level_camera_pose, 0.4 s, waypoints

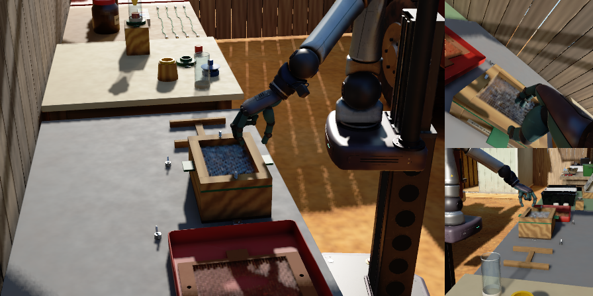R 77 708 1513, -10 99 -2, -98 -10 -18, 48, tips 15 15 124, 24 78 125, 6 78 125, -10 40 64, -22 39 59. Base. Camera 870, 0 44 90, 100 0 0
R519677628490599498402490482048t500500500i500500500m500500500r500500500l500500500 B500500500

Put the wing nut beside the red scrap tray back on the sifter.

R492676603493600498403492479047t500501500r500500502
